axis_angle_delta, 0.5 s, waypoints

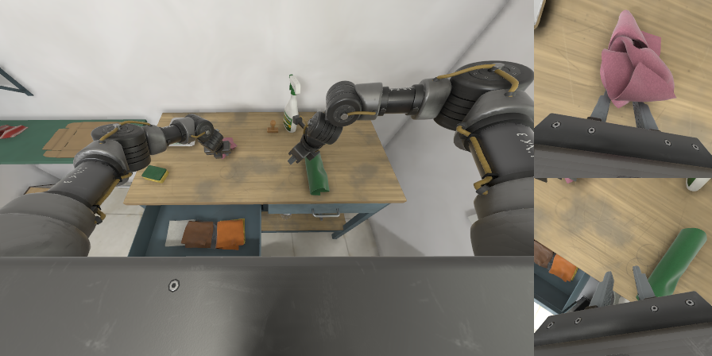R 535 -107 1032, 24 24 -94, 71 -70 0, 35. L 685 224 870, 40 4 -92, 10 -100 0, 37. Base. Head 0 59. Camera 118 0 1573, 52 0 -86, 0 -100 0

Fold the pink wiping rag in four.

right position: 0.0 0.0 0.0; rotation: -0.88 0.29 0.37 0.2
left position: -0.1 0.0 -0.3; rotation: 0.22 -0.85 0.47 0.1
base: 0.0 0.0 0.0
head: 0.1 -0.3
